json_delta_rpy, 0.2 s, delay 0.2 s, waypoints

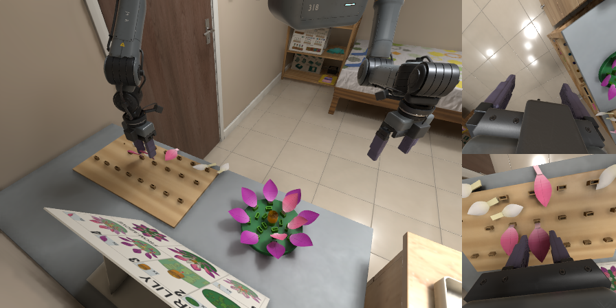R 186 -690 891, 1 -1 -100, 68 73 0, 41. L 500 -4 990, 0 0 -100, 0 -100 0, 94. Base. Camera 847 -549 1421, -72 18 -67, 26 97 -2

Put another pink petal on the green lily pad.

{"right": {"position": {"x": 17.4, "y": 20.1, "z": 37.9}, "rotation": {"roll": 0.3, "pitch": 0.4, "yaw": 12.4}, "grip": 0.42}, "left": {"position": {"x": -0.4, "y": -0.2, "z": -0.3}}, "base": {"forward": 0.1, "left": 0.2, "turn_left": 0.0}}
